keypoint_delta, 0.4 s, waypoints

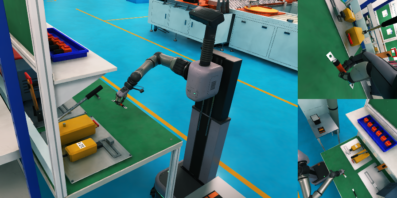R -133 874 1492, -21 97 12, -68 -5 -73, 10, tips 12 27 105, 20 49 106, 6 50 105, -8 34 49. Camera 956, 3 49 87, 100 -7 0

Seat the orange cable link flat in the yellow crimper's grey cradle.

R496480387489498493504499507t501514496i499493498m500495498r500501499
